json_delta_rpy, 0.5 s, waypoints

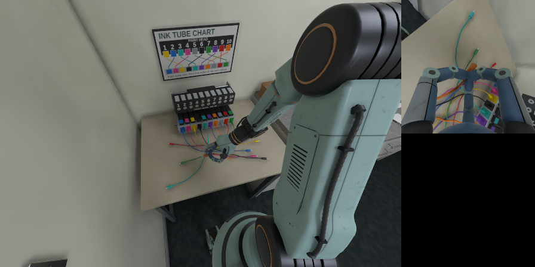R 353 73 978, 10 65 -75, 92 23 32, 1, tips 0 -9 132, 5 3 130, -8 6 132. Base. Head -14 52. Camera 43 191 1556, 60 -15 -78, -25 -97 0

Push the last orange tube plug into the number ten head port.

{"arm": {"position": {"x": 90.8, "y": -87.8, "z": 25.5}, "rotation": {"roll": 2.4, "pitch": -0.6, "yaw": -33.5}, "grip": 0.00, "thumb": {"thumb_x": 0.0, "thumb_y": 8.0, "thumb_z": -5.6}, "index": {"index_x": -6.9, "index_y": -3.9, "index_z": -5.1}, "middle": {"middle_x": 10.0, "middle_y": -7.0, "middle_z": -8.1}}}
